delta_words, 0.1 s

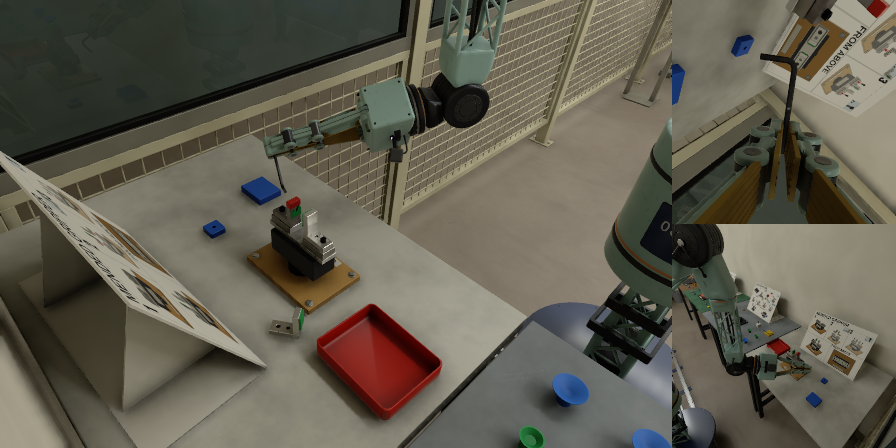R -91 473 774, -96 23 -17, -8 -79 -61, 4. Camera 635, 2 64 76, 100 -3 0

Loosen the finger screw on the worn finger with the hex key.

R right 1 down 4 near 13 tipnear 21 cw 1 tipleft 3 close 4
